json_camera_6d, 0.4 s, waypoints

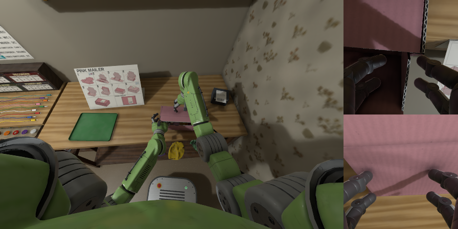R 80 -36 782, 1 48 88, -100 -6 4, 76, tips 18 -46 147, 18 46 147, -18 46 146, -18 -46 147. L -65 15 797, 3 -58 82, -100 2 6, 41, tips 19 29 147, 18 -28 147, -18 -38 145, -18 29 147. Base. Camera 781, 0 -54 -84
{"right": {"position": [0.080, -0.036, 0.782], "rotation": [-0.072, 0.874, -0.481, -0.997, -0.060, 0.041], "gripper": 0.076, "thumb": [0.018, -0.046, 0.147], "index": [0.018, 0.046, 0.147], "middle": [-0.018, 0.046, 0.146], "ring": [-0.018, -0.046, 0.147]}, "left": {"position": [-0.065, 0.015, 0.797], "rotation": [0.051, 0.817, 0.574, -0.998, 0.023, 0.057], "gripper": 0.041, "thumb": [0.019, 0.029, 0.147], "index": [0.018, -0.028, 0.147], "middle": [-0.018, -0.038, 0.145], "ring": [-0.018, 0.029, 0.147]}, "base": [0.000, 0.000, 0.000]}

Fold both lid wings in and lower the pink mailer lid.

{"right": {"position": [0.080, -0.034, 0.783], "rotation": [-0.074, 0.874, -0.481, -0.997, -0.064, 0.038], "gripper": 0.075, "thumb": [0.018, -0.045, 0.147], "index": [0.018, 0.046, 0.147], "middle": [-0.018, 0.047, 0.146], "ring": [-0.018, -0.046, 0.146]}, "left": {"position": [-0.066, 0.023, 0.786], "rotation": [0.035, 0.818, 0.574, -0.999, 0.013, 0.041], "gripper": 0.040, "thumb": [0.019, 0.028, 0.147], "index": [0.018, -0.028, 0.146], "middle": [-0.018, -0.032, 0.147], "ring": [-0.018, 0.029, 0.147]}, "base": [0.000, 0.000, 0.000]}
